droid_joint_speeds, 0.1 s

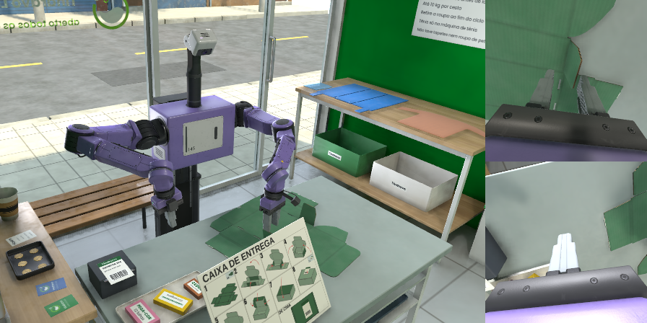R joints 146 73 32 115 -43 -90 59, 439 -322 137, 0 17 -99, 0 99 17, 0. L joints 95 5 79 57 -49 -102 -84, 593 4 96, 0 1 -100, 23 -97 -1, 40. Torso joints 763. Base. Camera 1570 -914 1001, -71 56 -44, 60 80 5

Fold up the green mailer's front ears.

[-0.01, -0.01, 0.00, -0.02, 0.01, 0.00, -0.01, 1.00, 0.41, 0.66, -0.39, 1.12, 0.14, 0.40, 2.01, 0.58, -0.002, 0.000, 0.000, 0.00]
